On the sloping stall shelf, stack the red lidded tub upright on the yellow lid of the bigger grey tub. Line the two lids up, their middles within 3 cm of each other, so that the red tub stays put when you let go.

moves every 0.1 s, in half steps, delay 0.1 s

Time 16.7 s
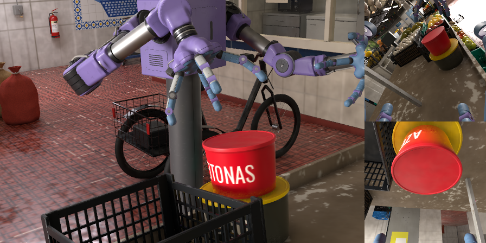C518 R519577533540582459591461512195t500373668i627500668m500626668r373500668 L628578614429507430430498571195t500610679i610500679m500390679r390500679

done
